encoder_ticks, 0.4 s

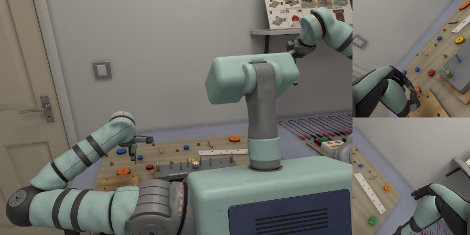R joints 145 90 -75 106 -120 122 -172, 461 -256 1188, 0 0 -100, 100 0 0, 81, tips 13 -10 103, 18 89 104, 3 90 105. L joints 34 85 12 138 107 -109 89, 453 301 957, 9 1 -100, -100 1 -9, 0, tips 15 -31 90, 16 -44 92, 6 -37 55. Torso joints 125. Base. Camera -299 228 1382, 93 -11 -36, -14 -99 -6
3697,3067,1198,3254,686,3441,87,81,13,-10,103,18,89,104,3,90,105,2435,3019,2188,3624,3266,811,3064,0,15,-31,90,16,-44,92,6,-37,55,125,0,0,2048

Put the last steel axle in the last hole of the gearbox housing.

3696,3068,1199,3255,686,3440,87,81,13,-10,103,18,89,104,3,90,105,2926,2925,1699,3664,3292,669,3390,0,15,-35,89,17,-41,90,6,-37,55,125,0,0,2048
